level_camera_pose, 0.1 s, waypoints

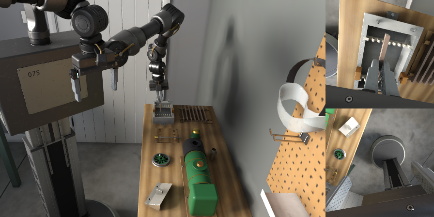R -179 381 682, 0 100 0, -76 0 -65, 110. L 29 780 1332, 13 99 -4, 99 -13 3, 6. Base. Camera 875, 3 53 84, 100 -6 0
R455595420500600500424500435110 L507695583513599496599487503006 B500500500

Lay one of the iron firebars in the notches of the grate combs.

R456595420 L502701583512599496599488503000
